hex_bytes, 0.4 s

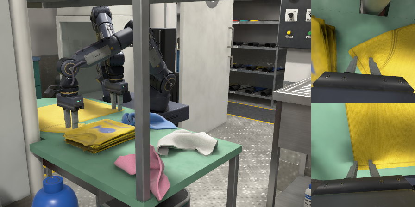R -179 392 1419, 0 100 0, -74 0 67, 32. L -319 392 1153, 0 100 0, -74 0 67, 35. Base. Camera 1267, 0 26 97, 100 0 0

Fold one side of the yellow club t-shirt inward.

803805839800800800BF37FA7FF8327FE80B81CBA5800800800
